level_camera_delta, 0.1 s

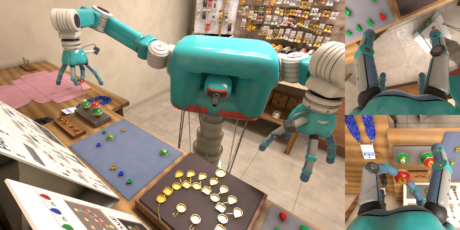R -339 297 688, 0 100 -1, 9 -1 -100, 26, tips 0 -21 111, 75 0 122, 0 19 111, -79 0 121. L 301 310 343, 0 100 0, -97 0 25, 126, tips 0 73 123, 73 0 123, 0 -73 123, -73 0 123. Base. Camera 431, 2 53 85, 100 -3 0

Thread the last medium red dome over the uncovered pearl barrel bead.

R499502499500500500485t500504498i501500500m500494497r500500500 L500500500 B500500500
